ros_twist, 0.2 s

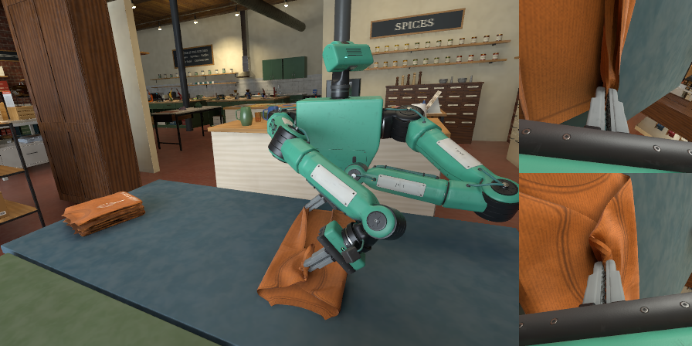R 677 3 31, -1 -75 -67, 1 -67 75, 3. L 335 -66 26, 0 -75 -67, 0 -67 75, 4. Base. Camera 1255 111 459, -88 -35 -30, -36 93 -5

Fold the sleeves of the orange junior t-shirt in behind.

right_twist: {linear: {x: 0.000, y: 0.000, z: 0.000}, angular: {x: 0.00, y: 0.00, z: 0.00}}
right_gripper: {position: 0.004}
left_twist: {linear: {x: -0.003, y: -0.009, z: -0.004}, angular: {x: 0.00, y: 0.00, z: 0.00}}
left_gripper: {position: 0.004}
cmd_vel: {linear: {x: 0.000, y: 0.000}, angular: {z: 0.00}}
